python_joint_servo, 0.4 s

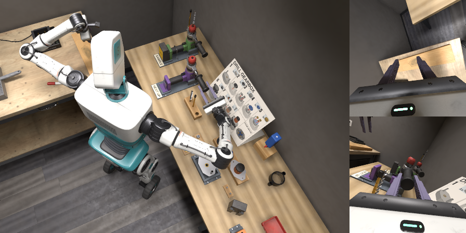R joints 57 82 -91 100 27 46 -158, 491 -256 167, 56 83 2, 78 -53 33, 41. L joints 107 94 -79 128 -98 102 -15, 371 461 249, 36 25 -90, -63 -64 -43, 62. Torso joints 395. Base. Camera -346 -517 1506, 39 20 -90, 53 -85 4
right.servo_j([1.003, 1.427, -1.589, 1.747, 0.472, 0.803, -2.755])
right.gripper.move(0.041)
left.servo_j([1.873, 1.635, -1.386, 2.241, -1.712, 1.786, -0.265])
left.gripper.move(0.062)
torso.move(0.395)
base.move(0.000, 0.000, 0.000)

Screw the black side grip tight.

right.servo_j([1.095, 1.427, -1.688, 1.747, 0.486, 0.807, -2.370])
right.gripper.move(0.024)
